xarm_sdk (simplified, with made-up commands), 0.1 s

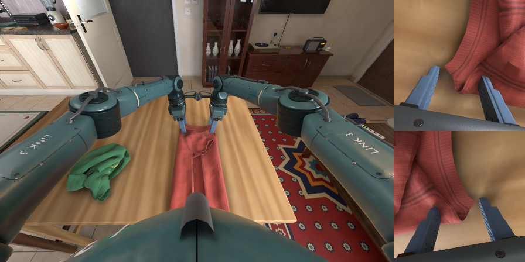R 610 -69 815, -6 14 -99, 100 1 -6, 54. L 610 61 816, -6 -14 -99, -100 -1 6, 54. Base. Head 0 45. Camera 110 0 1281, 71 0 -71, 0 -100 0
right.set_servo_cartesian([609.7, -69.3, 815.5, -176.3, -8.0, 89.8])
right.set_gripper_position(417)
left.set_servo_cartesian([610.4, 60.7, 815.5, 176.3, -8.2, -89.1])
left.set_gripper_position(420)
base.move(0.0, 0.0, 0.0)
head.move(0.0, 45.1)

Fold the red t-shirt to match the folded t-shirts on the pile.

right.set_servo_cartesian([609.8, -69.2, 811.4, -176.2, -8.0, 89.9])
left.set_servo_cartesian([610.4, 60.8, 811.7, 176.2, -8.2, -89.1])
base.move(-0.1, 0.0, 0.0)
